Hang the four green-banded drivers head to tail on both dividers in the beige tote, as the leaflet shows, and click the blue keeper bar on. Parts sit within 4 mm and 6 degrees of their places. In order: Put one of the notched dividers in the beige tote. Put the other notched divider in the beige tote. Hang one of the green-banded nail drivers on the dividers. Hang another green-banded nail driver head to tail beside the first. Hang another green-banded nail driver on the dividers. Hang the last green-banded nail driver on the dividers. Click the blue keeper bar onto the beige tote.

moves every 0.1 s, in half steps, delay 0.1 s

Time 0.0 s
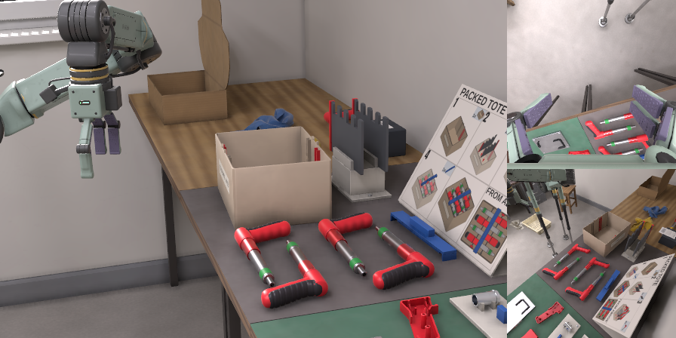C518 R427608589500600500511500599120e434572676

hold
B503499503
B512497510
B525494520
B538491530
B549488539
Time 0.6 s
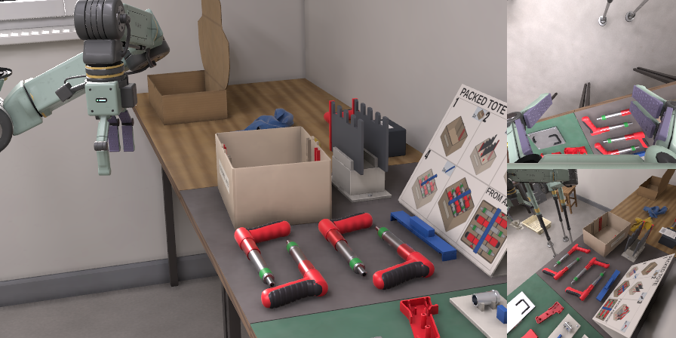C518 R436608592500600500507500600120e438572678

B556487544
B561486548
B564486552
B564486552
B561487549
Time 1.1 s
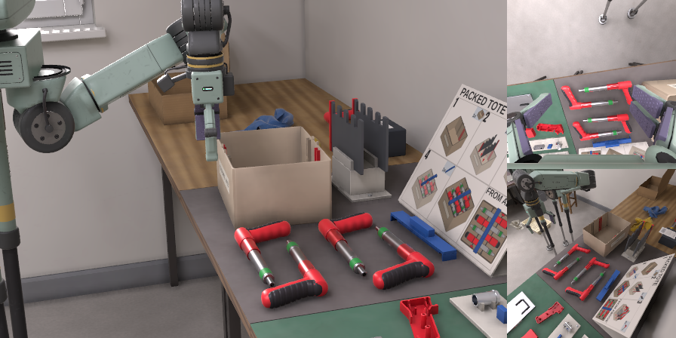C518 R479609608500600500489500599120e465572693

B555487544
B545489536
B536491529
B523495519
B511498510
